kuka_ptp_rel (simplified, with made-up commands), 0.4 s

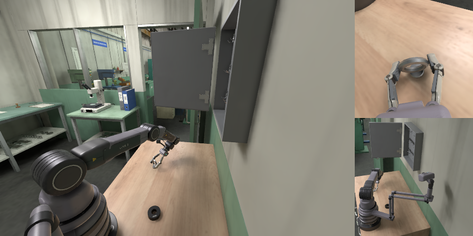R joints -18 91 39 16 103 15, 401 185 32, -82 2 -57, 2 100 0, 49. Camera 42 -431 607, 63 69 -35, 74 -67 0

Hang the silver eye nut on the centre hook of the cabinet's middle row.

PTP_REL {A1 -1.49, A2 -5.48, A3 8.61, A4 -4.97, A5 -2.83, A6 -4.50}
GRIP(39.9)
